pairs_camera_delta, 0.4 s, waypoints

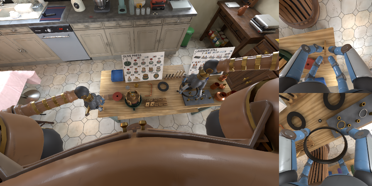R 418 -34 811, 0 42 91, 37 84 -39, 140, tips 0 -79 180, 79 0 179, 0 80 179, -80 0 179. L -360 115 854, 0 42 91, -77 58 -27, 34, tips 0 27 179, 27 0 179, 0 -27 179, -27 0 179. Base. Camera 1743, 0 -42 -91

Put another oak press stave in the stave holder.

R: position x=+0 y=+0 z=-1 grip=-15 thumb thumb_x=-1 thumb_y=+18 thumb_z=-1 index index_x=-34 index_y=+4 index_z=-5 middle middle_x=-1 middle_y=-37 middle_z=-4 ring ring_x=+37 ring_y=+5 ring_z=-5 | L: position x=+1 y=+13 z=+27 rotation rx=-0.6 ry=+0.0 rz=+0.0 grip=+1 thumb thumb_x=+0 thumb_y=+0 thumb_z=+0 index index_x=+0 index_y=+0 index_z=+0 middle middle_x=+0 middle_y=+0 middle_z=-1 ring ring_x=+0 ring_y=+0 ring_z=-1 | base forward=+0 left=+0 turn_left=+0.0
